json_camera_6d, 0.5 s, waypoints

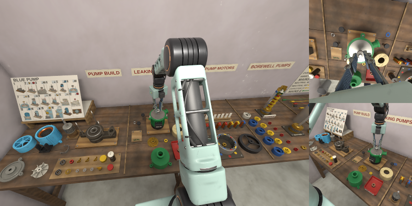R 23 39 849, 0 75 66, 88 -31 35, 24. Base. Camera 779, 0 -75 -66
{"arm": {"position": [0.023, 0.039, 0.849], "rotation": [-0.469, -0.585, 0.662, 0.883, -0.312, 0.350], "gripper": 0.024}, "base": [0.000, 0.000, 0.000]}

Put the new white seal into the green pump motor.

{"arm": {"position": [0.023, 0.049, 0.858], "rotation": [-0.469, -0.585, 0.662, 0.883, -0.312, 0.350], "gripper": 0.014}, "base": [0.000, 0.000, 0.000]}
